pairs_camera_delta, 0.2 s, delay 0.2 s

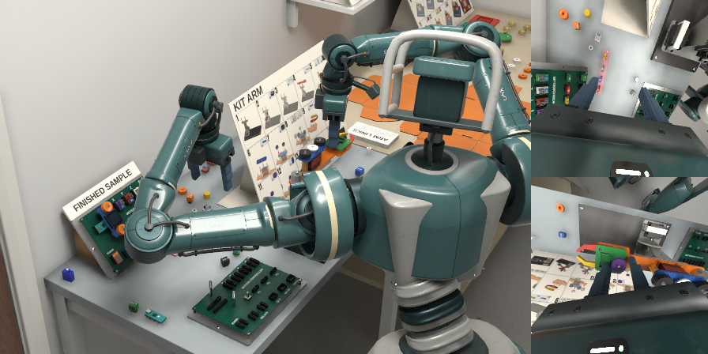R 153 -87 1824, -1 84 54, -16 53 -83, 33. L -116 4 1763, 8 74 67, 86 29 -43, 72. Base. Camera 1935, 0 -84 -54

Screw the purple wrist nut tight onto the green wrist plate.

R: position x=-1 y=+0 z=-2 rotation rx=+0.1 ry=-43.7 rz=-27.8 | L: position x=+0 y=+0 z=+0 | base forward=+0 left=+0 turn_left=+0.0
